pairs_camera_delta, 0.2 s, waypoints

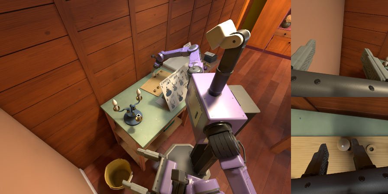R 91 -300 1500, -35 51 78, 45 -64 62, 48. L -34 219 422, -93 -18 32, 36 -59 72, 94. Base. Camera 1001, -4 -69 -72

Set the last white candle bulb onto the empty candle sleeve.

R: position x=+0 y=+1 z=+11 rotation rx=+1.7 ry=-2.2 rz=-2.1 | L: position x=+0 y=+0 z=+0
